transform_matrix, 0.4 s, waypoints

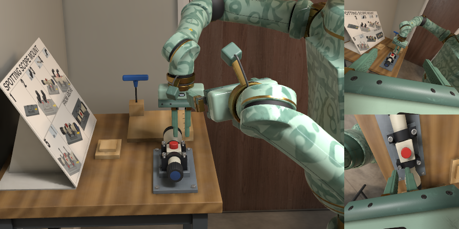R 458 -78 92, 0 0 -100, 100 -4 0, 17. L 396 286 326, 19 -96 -18, -97 -21 10, 110. Base. Camera 510 1241 666, -2 -93 -37, -100 3 -1
right matrix: 0.040 0.999 0.000 0.458 0.999 -0.040 -0.001 -0.078 -0.001 0.000 -1.000 0.092; gripper: 0.017
left matrix: 0.137 -0.971 0.194 0.396 -0.154 -0.215 -0.964 0.286 0.978 0.103 -0.179 0.326; gripper: 0.110
base: 0.000 0.000 0.000

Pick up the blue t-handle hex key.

right matrix: 0.347 0.938 0.001 0.483 0.938 -0.347 0.000 -0.146 0.000 0.001 -1.000 0.119; gripper: 0.029
left matrix: 0.137 -0.971 0.194 0.396 -0.155 -0.215 -0.964 0.285 0.978 0.102 -0.180 0.327
